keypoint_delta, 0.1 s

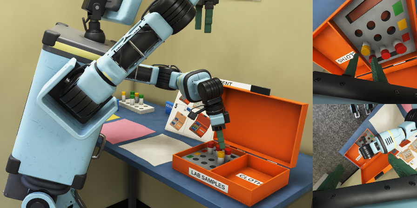R 156 102 1254, 0 100 0, -14 0 99, 110. L 247 516 1259, 25 97 -1, 6 0 100, 32. Base. Camera 636, 1 28 96, 100 -2 0

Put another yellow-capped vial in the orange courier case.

R500500500 L496499506499500501500500501 B500500500
